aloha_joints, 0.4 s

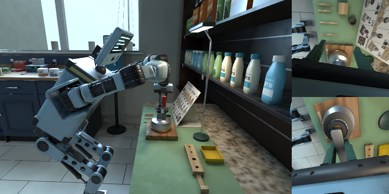R joints 149 15 -102 83 -66 85 -26, 548 -34 227, -1 6 -100, 100 1 0, 22. L joints 142 39 -84 92 103 -105 -45, 548 216 271, 1 -1 -100, 98 -17 1, 74. Torso joints 258. Base. Camera 480 -1055 559, -3 96 -28, 100 4 1
[2.480, 0.689, -1.463, 1.601, 1.802, -1.836, -0.791, 0.67, 2.606, 0.269, -1.774, 1.449, -1.144, 1.486, -0.448, 0.20, 0.258, 0.000, 0.000, 0.000]

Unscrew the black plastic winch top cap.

[2.488, 0.562, -1.478, 1.561, 1.819, -1.807, -0.706, 0.67, 2.690, 0.369, -1.755, 1.508, -1.086, 1.540, -0.474, 0.01, 0.259, 0.000, 0.000, 0.000]
